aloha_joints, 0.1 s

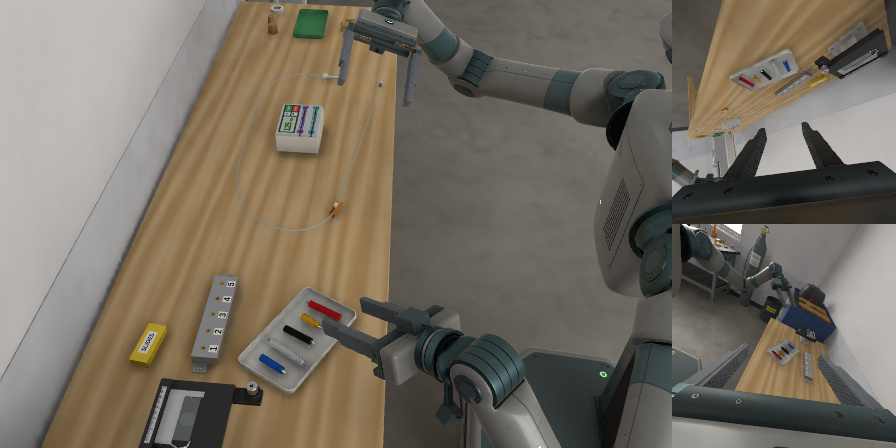R joints 65 40 -25 97 118 -85 126, 594 -152 320, -1 92 -39, 93 15 33, 128. L joints 16 59 19 129 -94 70 -7, 561 361 231, 73 -55 -41, 63 77 10, 65. Torso joints 581. Camera 476 1002 1007, 12 -73 -67, -98 -18 1
[0.277, 1.023, 0.329, 2.244, -1.642, 1.229, -0.131, 0.51, 1.133, 0.705, -0.439, 1.697, 2.065, -1.489, 2.196, 1.00, 0.581]

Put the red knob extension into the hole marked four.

[0.349, 0.942, 0.107, 2.378, -1.956, 1.238, 0.149, 0.42, 1.134, 0.705, -0.439, 1.697, 2.065, -1.489, 2.196, 1.00, 0.581]
